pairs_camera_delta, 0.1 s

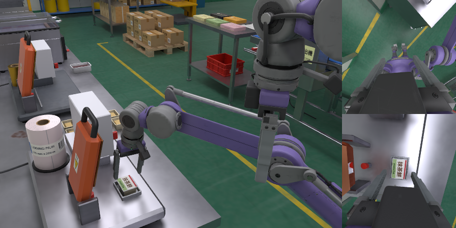R -144 194 1053, -17 79 59, 88 -15 46, 71. L 156 76 542, 0 88 47, 28 -45 85, 80. Camera 1653, 0 -88 -47

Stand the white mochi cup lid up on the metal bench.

R: position x=+0 y=+1 z=+0 rotation rx=+0.1 ry=-0.1 rz=+0.1 | L: position x=+0 y=+0 z=+0
